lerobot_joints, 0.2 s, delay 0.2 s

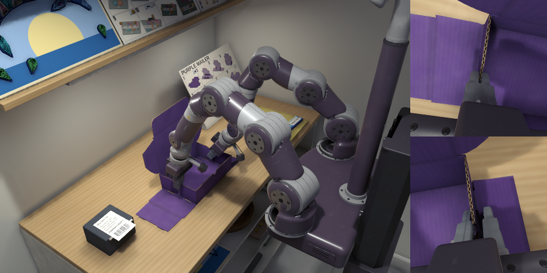R joints -16 46 8 116 32 -26 -19, 518 -112 42, 57 -8 -82, 0 -100 10, 16. L joints -8 35 24 89 -2 23 10, 507 128 59, 15 -1 -99, 0 -100 1, 2. Torso joints 725. Base. Camera -179 894 962, 49 -67 -56, -82 -57 -3
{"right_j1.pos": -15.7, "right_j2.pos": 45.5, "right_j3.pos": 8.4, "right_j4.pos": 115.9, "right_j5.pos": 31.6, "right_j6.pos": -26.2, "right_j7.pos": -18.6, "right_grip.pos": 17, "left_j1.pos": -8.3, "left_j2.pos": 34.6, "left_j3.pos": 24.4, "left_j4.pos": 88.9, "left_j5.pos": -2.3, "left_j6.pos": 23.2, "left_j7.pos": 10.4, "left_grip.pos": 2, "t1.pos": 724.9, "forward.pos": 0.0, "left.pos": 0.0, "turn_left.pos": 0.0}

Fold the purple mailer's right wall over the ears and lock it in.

{"right_j1.pos": -13.9, "right_j2.pos": 47.9, "right_j3.pos": 10.1, "right_j4.pos": 113.4, "right_j5.pos": 24.1, "right_j6.pos": -25.7, "right_j7.pos": -11.9, "right_grip.pos": 10, "left_j1.pos": -8.6, "left_j2.pos": 35.0, "left_j3.pos": 24.2, "left_j4.pos": 88.4, "left_j5.pos": -2.8, "left_j6.pos": 23.8, "left_j7.pos": 11.1, "left_grip.pos": 0, "t1.pos": 723.8, "forward.pos": 0.0, "left.pos": 0.0, "turn_left.pos": 0.0}
